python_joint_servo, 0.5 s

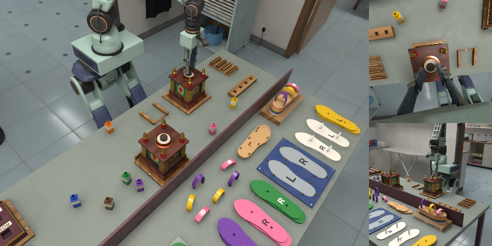R joints -36 15 -10 119 4 47 16, 389 182 974, 0 0 -100, 13 -99 0, 39. Torso joints 354. Base. Camera 1031 -617 1746, -41 52 -75, 73 68 6
arm.servo_j([-0.623, 0.257, -0.173, 2.071, 0.063, 0.815, 0.281])
arm.gripper.move(0.039)
torso.move(0.354)
base.move(0.000, 0.000, 0.000)

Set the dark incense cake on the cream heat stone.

arm.servo_j([-0.768, 0.199, -0.327, 2.037, 0.084, 0.916, 0.264])
arm.gripper.move(0.078)
